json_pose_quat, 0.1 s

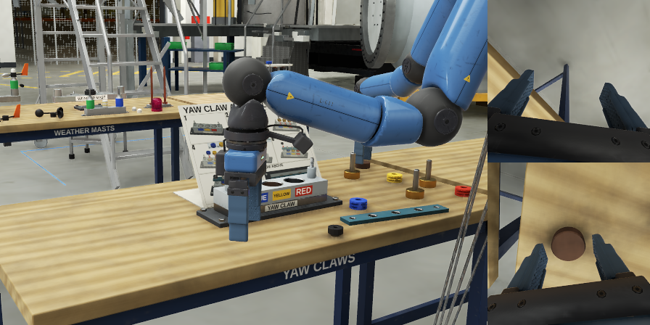R 323 -670 32, 0 0 -100, 31 95 0, 65. L 490 408 149, 0 0 -100, 0 100 0, 94. Base. Camera 303 1332 463, 20 -95 -22, -98 -21 1
{"right": {"position": [0.323, -0.670, 0.032], "rotation": [0.001, -0.158, -0.987, -0.001], "gripper": 0.065}, "left": {"position": [0.490, 0.408, 0.149], "rotation": [0.000, 0.000, -1.000, 0.000], "gripper": 0.094}, "base": [0.000, 0.000, 0.000]}

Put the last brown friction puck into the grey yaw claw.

{"right": {"position": [0.323, -0.670, 0.026], "gripper": 0.025}}
